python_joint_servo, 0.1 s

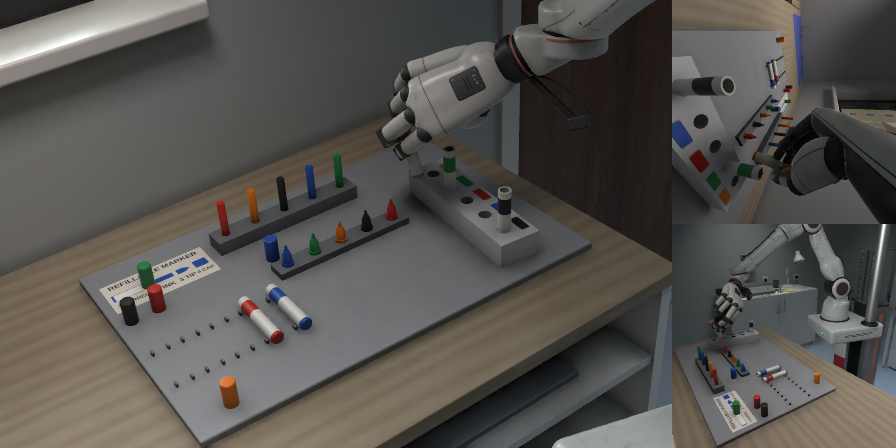R joints 5 23 106 -88 -62 19, 712 130 135, 71 20 -67, -26 97 1, 13, tips 21 51 177, 33 84 178, 9 86 178, -14 59 85, -31 57 77. Torso joints 510. Base. Camera -476 557 858, 80 -20 -56, -30 -95 -9
arm.servo_j([0.089, 0.394, 1.847, -1.532, -1.083, 0.334])
arm.gripper.move(0.013)
arm.move_thumb(0.021, 0.051, 0.177)
arm.move_index(0.033, 0.084, 0.178)
arm.move_middle(0.009, 0.086, 0.178)
arm.move_ring(-0.014, 0.059, 0.085)
arm.move_little(-0.031, 0.057, 0.077)
torso.move(0.510)
base.move(0.000, 0.000, 0.000)

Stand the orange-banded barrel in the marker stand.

arm.servo_j([0.157, 0.440, 1.831, -1.448, -1.137, 0.197])
arm.gripper.move(0.000)
arm.move_thumb(0.021, 0.057, 0.176)
arm.move_index(0.033, 0.082, 0.178)
arm.move_middle(0.008, 0.083, 0.177)
arm.move_ring(-0.015, 0.058, 0.086)
arm.move_little(-0.030, 0.057, 0.077)
